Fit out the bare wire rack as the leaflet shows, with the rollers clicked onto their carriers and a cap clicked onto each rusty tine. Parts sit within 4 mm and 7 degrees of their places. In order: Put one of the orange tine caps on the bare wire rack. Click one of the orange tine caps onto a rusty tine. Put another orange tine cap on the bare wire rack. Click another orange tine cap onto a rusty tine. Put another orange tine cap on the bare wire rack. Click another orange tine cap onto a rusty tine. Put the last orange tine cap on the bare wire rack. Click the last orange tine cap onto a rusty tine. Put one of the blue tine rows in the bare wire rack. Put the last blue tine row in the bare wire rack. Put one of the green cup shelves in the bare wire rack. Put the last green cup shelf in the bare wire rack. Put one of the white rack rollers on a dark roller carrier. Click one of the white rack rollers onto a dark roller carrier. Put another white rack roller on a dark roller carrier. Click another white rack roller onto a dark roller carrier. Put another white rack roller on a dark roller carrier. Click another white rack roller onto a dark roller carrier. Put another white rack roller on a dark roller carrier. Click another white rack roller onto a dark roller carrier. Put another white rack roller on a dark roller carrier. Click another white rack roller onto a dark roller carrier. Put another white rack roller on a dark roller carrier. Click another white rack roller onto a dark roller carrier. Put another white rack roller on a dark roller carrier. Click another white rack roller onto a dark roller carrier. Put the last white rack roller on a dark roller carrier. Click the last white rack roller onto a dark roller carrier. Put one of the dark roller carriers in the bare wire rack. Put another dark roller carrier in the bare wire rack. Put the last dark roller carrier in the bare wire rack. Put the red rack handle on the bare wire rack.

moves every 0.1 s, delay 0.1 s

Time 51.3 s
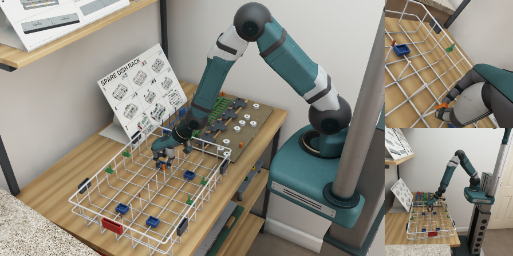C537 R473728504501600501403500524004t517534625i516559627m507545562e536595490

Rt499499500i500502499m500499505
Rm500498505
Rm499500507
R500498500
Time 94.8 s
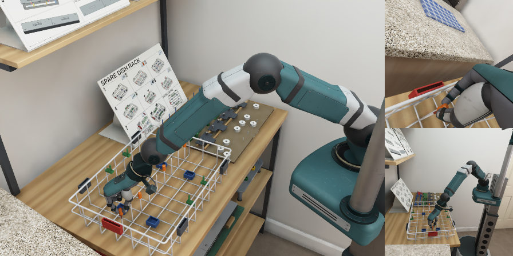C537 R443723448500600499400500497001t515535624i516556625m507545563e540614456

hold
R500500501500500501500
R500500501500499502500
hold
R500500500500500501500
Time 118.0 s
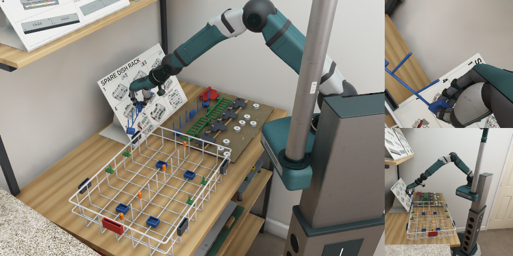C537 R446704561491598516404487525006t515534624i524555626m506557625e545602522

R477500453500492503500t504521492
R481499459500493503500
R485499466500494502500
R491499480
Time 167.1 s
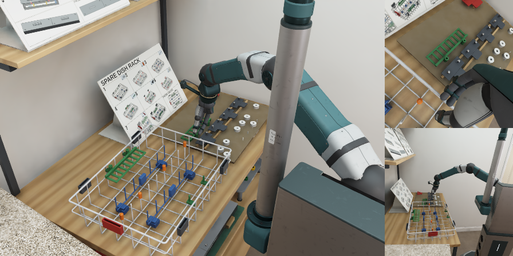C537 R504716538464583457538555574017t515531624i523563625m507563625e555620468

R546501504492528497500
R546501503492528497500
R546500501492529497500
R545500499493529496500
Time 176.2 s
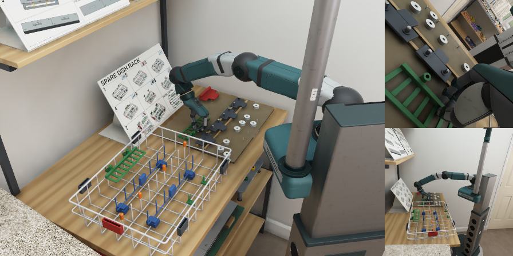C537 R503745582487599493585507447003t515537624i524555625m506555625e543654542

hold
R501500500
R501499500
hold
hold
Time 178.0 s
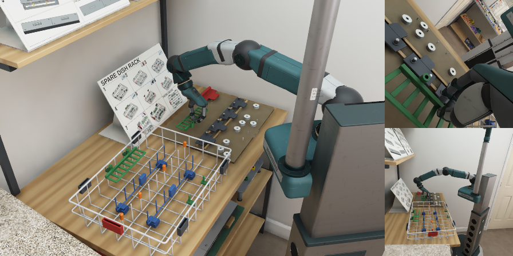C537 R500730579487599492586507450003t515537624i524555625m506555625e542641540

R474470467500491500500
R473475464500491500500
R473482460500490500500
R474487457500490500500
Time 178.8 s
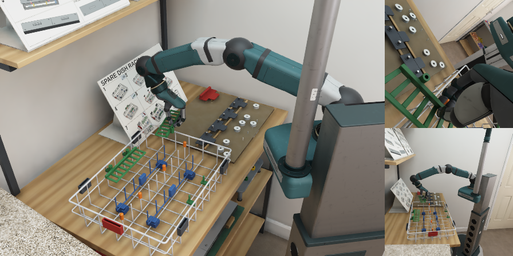C537 R479715546490599489596507474003t515537624i524555625m506555625e532631519

R493500484500496500500
hold
hold
hold
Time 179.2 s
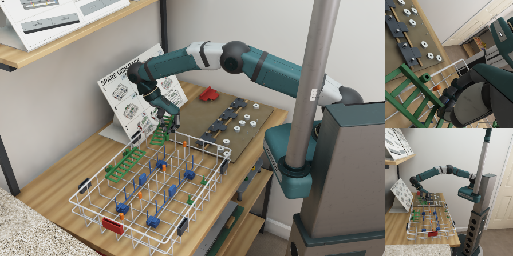C537 R475715538491599489598507481003t515537624i523555625m506555625e530632515

hold
R500500500
B498500499
B491500495
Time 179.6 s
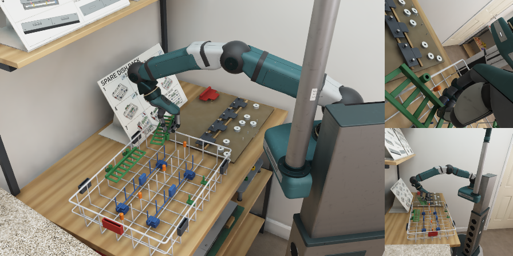C537 R475715538491599489598507481003t515537624i523555625m506555625e530632515

B481500491
B470500490
B460500491
B451500487
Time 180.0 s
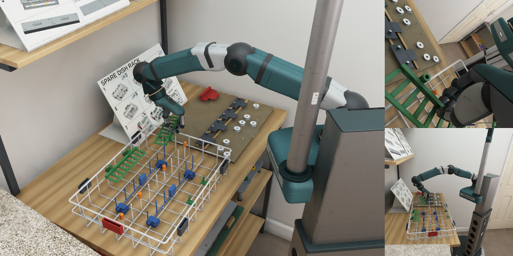C537 R480715537490599489597507476003t515537624i523555625m506555625e533632511

B444500482
B438500478
R501499500 B433500474
B430500471
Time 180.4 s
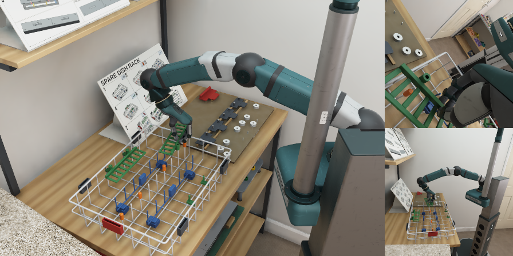C537 R487715522490599490595507469003t515537624i523555625m506555625e537632494

B428500468
B428500466
B430500465
B433500465
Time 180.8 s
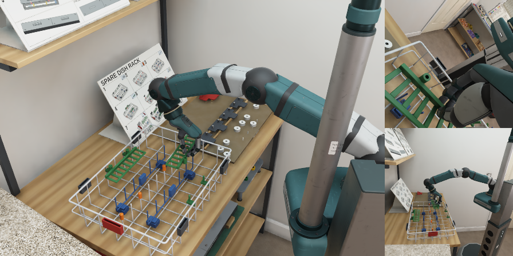C537 R494715503489599491591507460003t515537624i523555625m506555625e542631471

B438500466
B444500469
B452500473
B461499477
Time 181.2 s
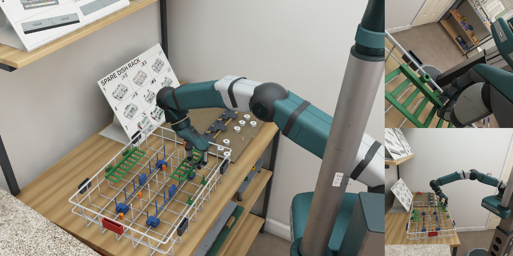C537 R500715488488599492588507452003t515537624i523555625m506555625e545631451

B470499483
R499500500 B480499487
hold
hold
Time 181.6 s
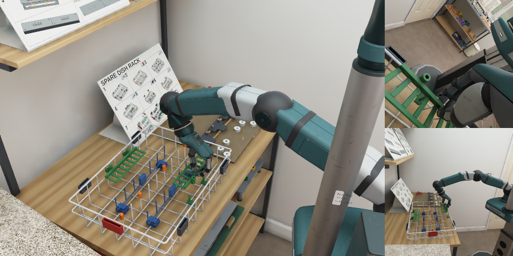C537 R502715481488599493586507449003t515537624i523555625m506555625e545631441

R501501502
hold
hold
hold
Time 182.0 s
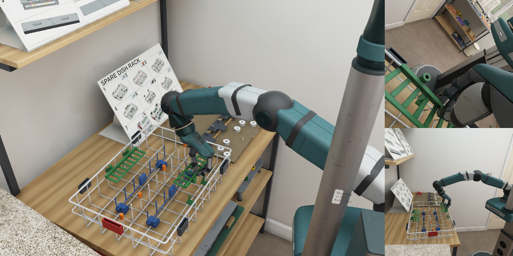C537 R503715482488599493585507448003t515537624i523555625m506555625e546632441

hold
R494500488500497500500 B500500500
R489501476500495499500
R489509476500496499500
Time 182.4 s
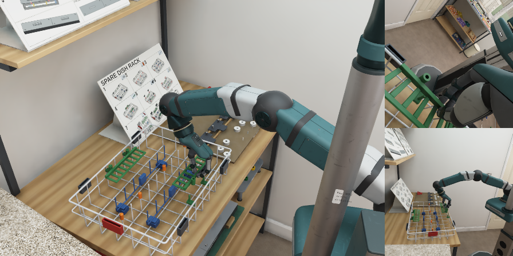C537 R501715479488599492587507451003t515537624i523555625m506555625e545631440

R494516485500497500500
R498513495
R500504499
hold
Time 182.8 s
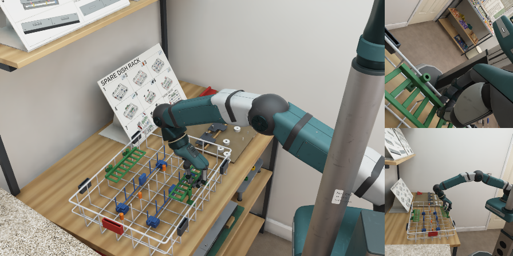C537 R498720473489599492588506454003t515537624i523555625m506555625e542631437

hold
R500501501
R500502501
hold
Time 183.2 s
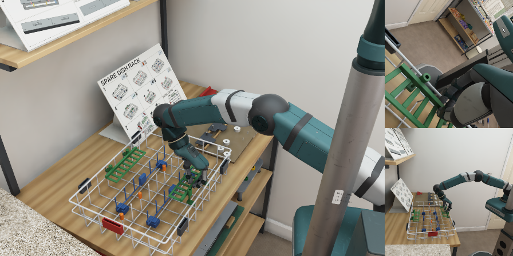C537 R498720473488599492588506454003t515537624i523555625m506555625e542631437

hold
hold
R500500500500501499500
hold
R499500500
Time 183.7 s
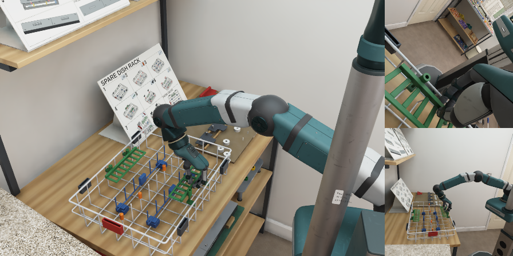C537 R498720473489599492588506453003t515537624i523555625m506555625e542632437

hold
hold
hold
R501501500500499501500
R501503500
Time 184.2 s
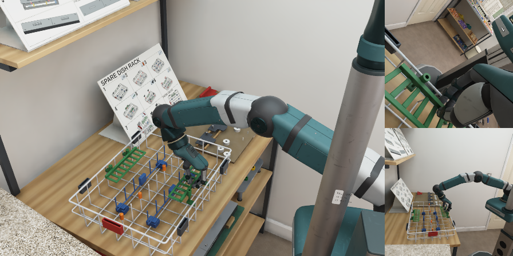C537 R498720474489599492588506453003t515537624i523555625m506555625e542633437

R501504500
R500504500
R500503500
R500501500
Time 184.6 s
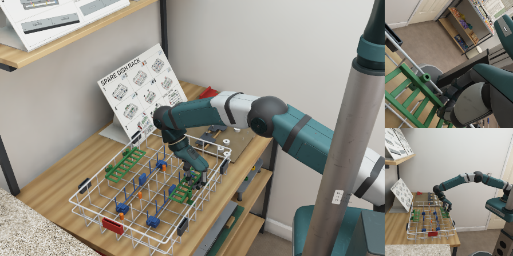C537 R498722474489599492588506454003t515537624i523555625m506555625e542633437

hold
hold
R500504500
R500507500
hold
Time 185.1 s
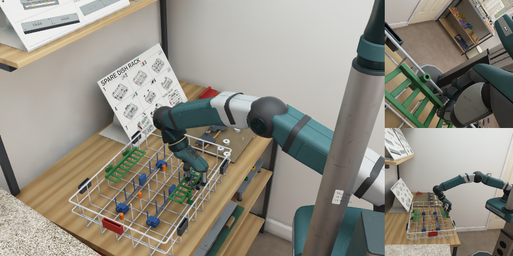C537 R498722474489599492588506454003t515537624i523555625m506555625e542633437

R500502500
hold
hold
Rt501510497i499496499m500496499
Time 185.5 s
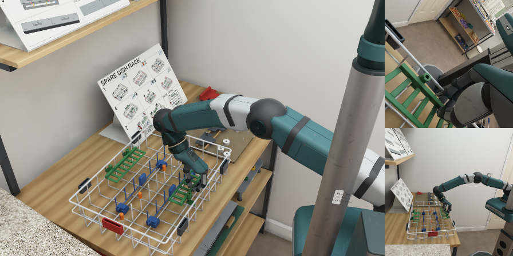C537 R498724474489599492588506454003t515537624i523555625m506555625e542634437

Rt500503499i500498499m500499499
Rt500499500i500501500m500501500
Rt500497500i500503500m500503500
Rt500496500i500504500m500504500
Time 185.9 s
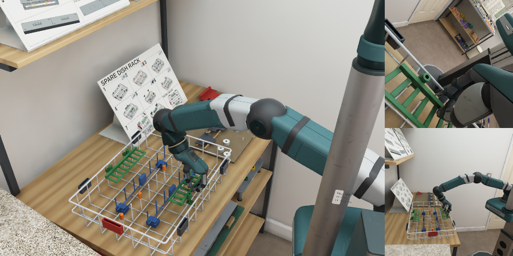C537 R498724474489599492588506454005t515536624i524556625m506556625e542634437

hold
Ri500504500m500504500
hold
hold
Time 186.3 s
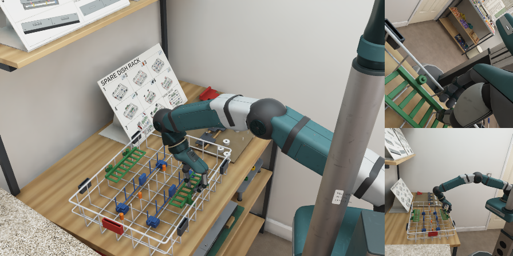C537 R498724474489599492588506454012t515532624i524560625m506560625e542634437

Rm500501500
hold
hold
R501491500
R501482500
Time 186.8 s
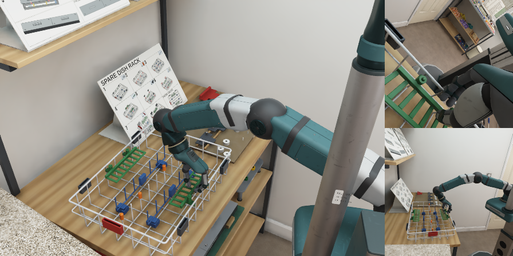C537 R498724474489599492588506454015t515532624i524562625m506562625e542634437

R500477500
R500480500
R500488500
hold
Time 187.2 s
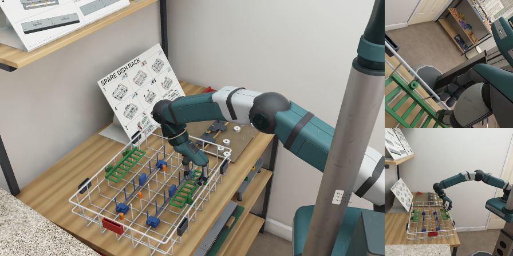C537 R498716474488599492588507454015t515532624i524562625m506562625e543630437

hold
R500499500
Ri500501500
Rt500495502i500507502m500497498
Rt500482503i498521503m499486485
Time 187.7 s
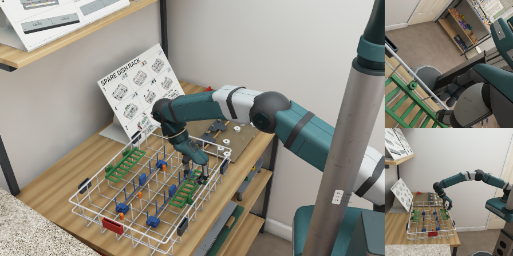C537 R498715474489599492588506454015t515532624i524562625m506562625e543629436

Rt500467502i495533501m499480467
Rt500463498i495534497m499488460
Rt501473496i494523495m501497469
Rm501501483
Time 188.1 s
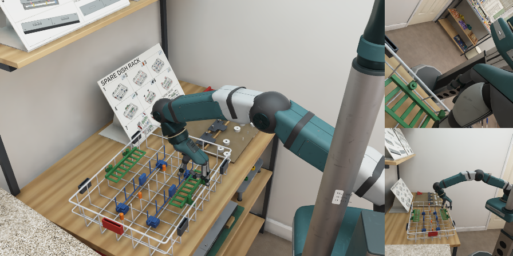C537 R498715474489599492588506454060t515496625i519599626m505543586e543629436

Rm501500492
Ri499502499
hold
hold
R508501506498494506500t499512502i499492501
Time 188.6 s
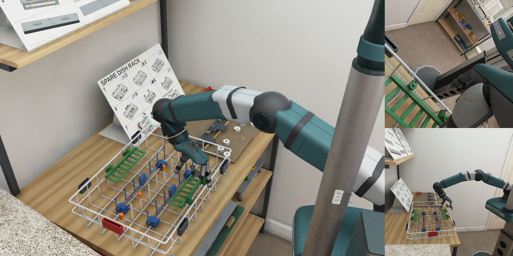C537 R498715474489599492588506454071t516488623i516603625m506544575e543629436

R517501512497489513500t499517502i499487501
R524500517497484518500t500515501i500490500
R526500518498481519500t500509500
R526501518500480519500t500509499i500494499
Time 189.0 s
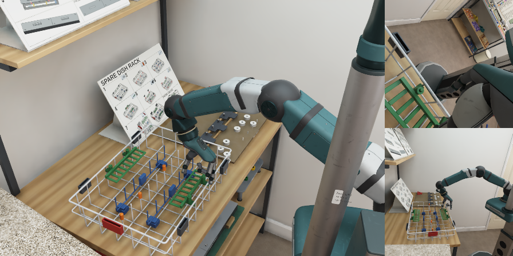C537 R503716478475596486592519466049t515503625i515590627m506544574e549620438

R526501518501479518500t500511500i500490500
R527500517503478517500t500511500i500489500
R527501516504477516500t500510500i500489500
R526501515506477515500t500500499i500498500
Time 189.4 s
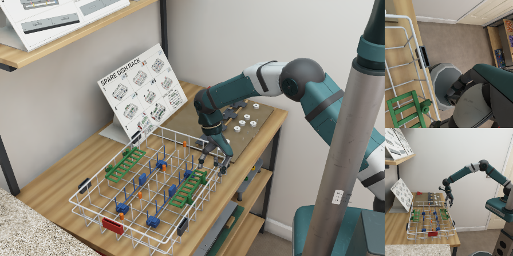C537 R514716485457587476590543494033t515514625i515581626m506544574e560608440

R525501514507476513500t500505499i500494499m500500498
R525500514508476512500t500502500i500496500m500499500
R526501513510476510500m500500501
R525501512511476509500i500498500m500500501
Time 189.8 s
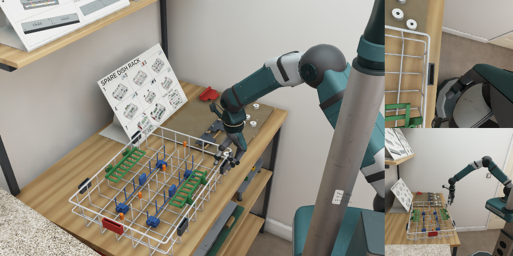C537 R523716490450581469579557523025t515519624i515574625m506544573e569601440

R524500511511477507500t501507499i501492499m500500498
R521500509510480505500t500502500i500496500m500500499
R517500507508484503500i500501500m500500501
R510500504505491501500
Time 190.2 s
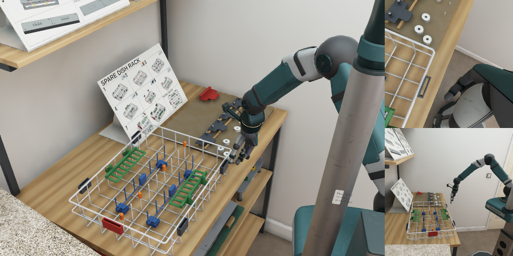C537 R534716495453581464556559558016t516524624i516568625m506543573e577596439

Rm500500501
R501500500500500500500t500499500
R500500500
B501500500
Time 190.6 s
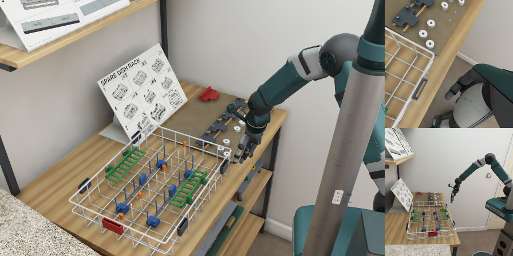C537 R537716496455582464551557565020t515522624i516571625m506543575e578595439

B507500502
B519500507
B534500513
B547501518
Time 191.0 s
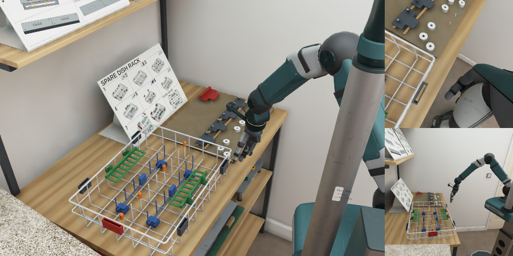C537 R536716500455582464550556566020t515522624i516571625m506543575e579595442

B556501521
R499500500 B562501523
B564501523
B564502524
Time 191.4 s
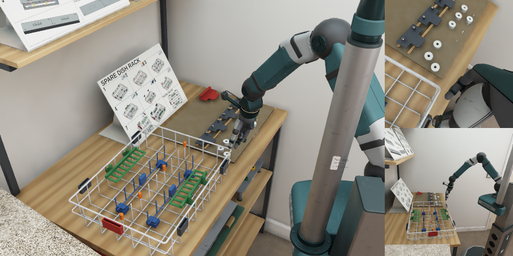C537 R533716519457582461546557568020t515522624i516571625m506543575e579595462

B560501522
B551501517
R501499499 B540501513
B527501510
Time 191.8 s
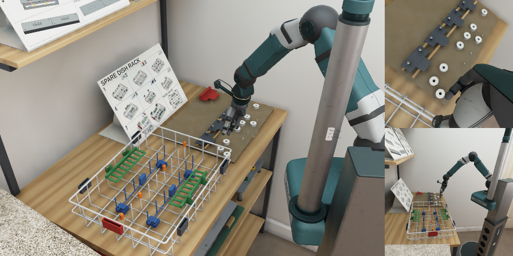C537 R529717538460581458542557571020t515522624i516571625m506543575e578595484

B513500503
hold
hold
hold
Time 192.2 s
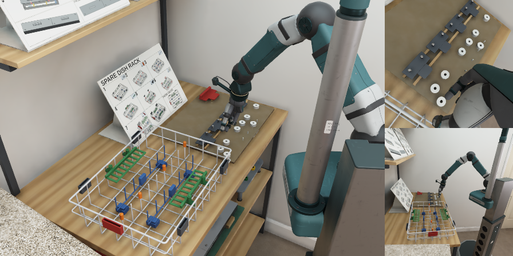C537 R528716542460582458541557571020t515522624i516571625m506543575e577595491

hold
R501505505503492501500
R501510509508484502500
R502514513511479503500
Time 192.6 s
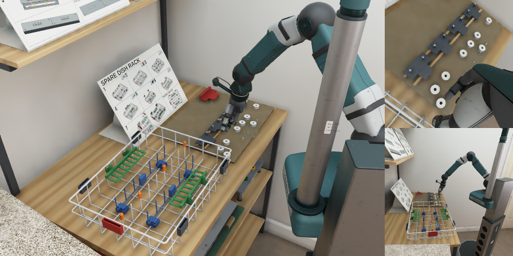C537 R529718543463583458536555576020t515522624i516571625m506543575e578595491

R503516515512477502500
R503516515514476501500
R503516514515475500500
R503516513515476499500
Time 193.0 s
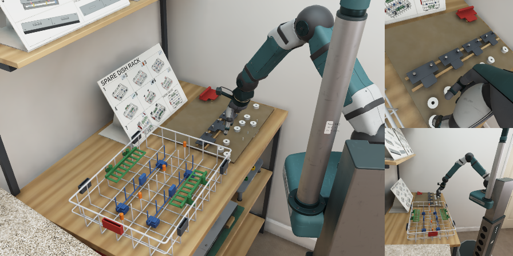C537 R530724549474589462506540591020t515522624i516571625m506543575e577598494

R503516514516476498500
R504516514516477497500
R504515513516478497500
R504515512517478496500
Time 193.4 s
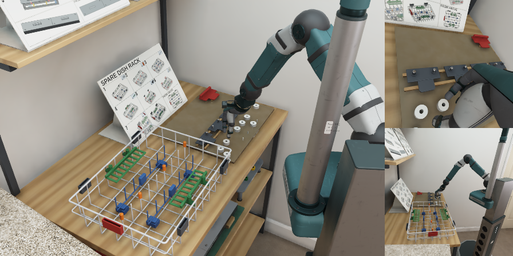C537 R532731555488596476475520595020t515522624i516571625m506543575e577602498

R504515512517479495500
R504514510514483495500
R503511508511487496500
R502506504507493498500
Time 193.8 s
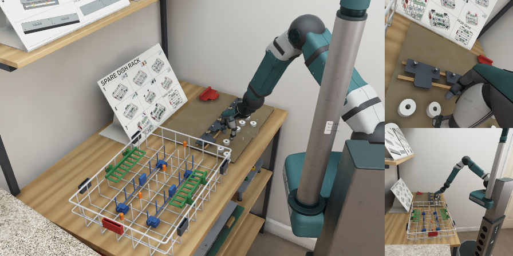C537 R534737560499600496451503587020t515522624i516571625m506543575e575607502

R501502501503497499500
hold
hold
R497506499500500501500
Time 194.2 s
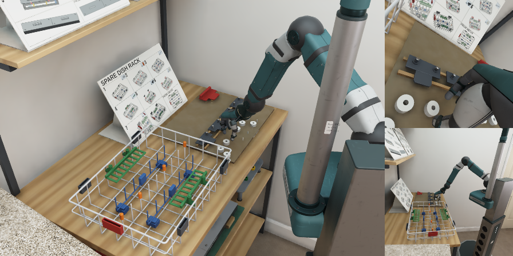C537 R534738561500600500446500584020t515522624i516571625m506543575e575608502

R494513497
R495518497500499500500
R498517498
R499510500
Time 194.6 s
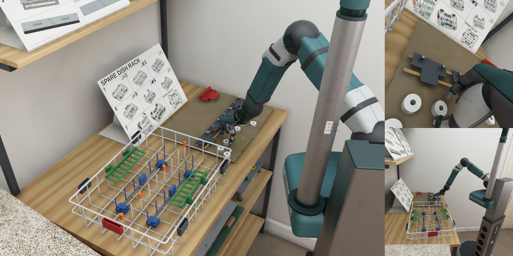C537 R532744560500600500446500584020t515522624i516571625m506543575e573612504

R500504500
hold
hold
Rt500505500i500496500
hold
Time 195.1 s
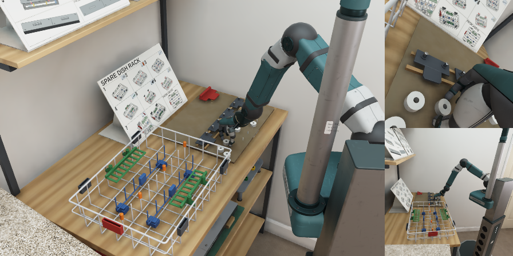C537 R532745560500600500446500584020t515522624i516571625m506543575e572614505

R500500499t500505500i500496500
Rt500504500i500495500
Rt500504500
Rt500504500i500495500
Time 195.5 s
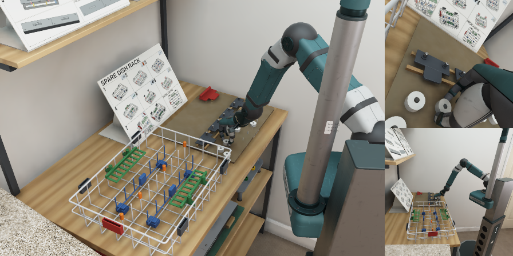C537 R532745560500600500446500584012t515528624i516567626m506543574e572614505

R500500500t500501499i500497499
Rt500506498i500493498m500500498
Rt501511497i502488497m500500497
Rt501513497i502488497m500500497
